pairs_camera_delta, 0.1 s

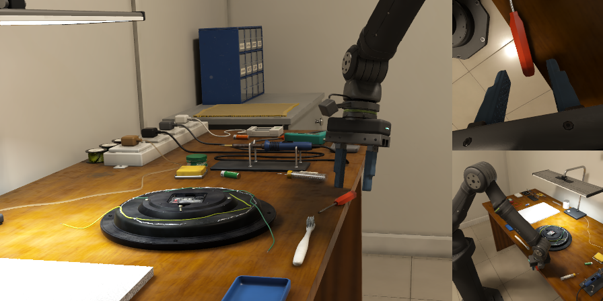R 238 61 1199, -11 99 -3, -80 -7 59, 46. Camera 326, -5 -98 -19

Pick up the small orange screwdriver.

position x=+1 y=+14 z=+3 rotation rx=+0.2 ry=+0.1 rz=-0.4 grip=-4
